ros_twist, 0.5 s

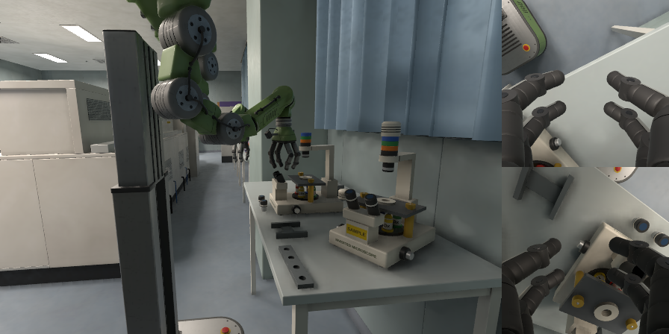R 395 58 1025, 1 0 -100, -55 84 0, 47, tips 19 -31 146, 18 32 146, -18 32 146, -18 -32 147. L 260 513 992, 0 0 -100, 49 87 0, 42, tips 19 29 146, 18 -29 146, -18 -29 146, -18 29 147. Base. Camera 164 -934 1195, 10 98 -17, 99 -10 -2

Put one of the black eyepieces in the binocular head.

right_twist: {linear: {x: -0.052, y: -0.054, z: -0.070}, angular: {x: 0.01, y: 0.00, z: -0.13}}
right_gripper: {position: 0.047}
right_thumb: {thumb_x: 0.000, thumb_y: 0.000, thumb_z: 0.000}
right_index: {index_x: 0.000, index_y: 0.000, index_z: 0.000}
right_middle: {middle_x: 0.000, middle_y: 0.000, middle_z: 0.000}
right_ring: {ring_x: 0.000, ring_y: 0.000, ring_z: 0.000}
left_twist: {linear: {x: 0.000, y: -0.001, z: 0.000}, angular: {x: 0.00, y: 0.00, z: 0.00}}
left_gripper: {position: 0.042}
left_thumb: {thumb_x: 0.000, thumb_y: 0.000, thumb_z: 0.000}
left_index: {index_x: 0.000, index_y: 0.000, index_z: 0.000}
left_middle: {middle_x: 0.000, middle_y: 0.000, middle_z: 0.000}
left_ring: {ring_x: 0.000, ring_y: 0.000, ring_z: 0.000}
cmd_vel: {linear: {x: 0.000, y: 0.000}, angular: {z: 0.000}}
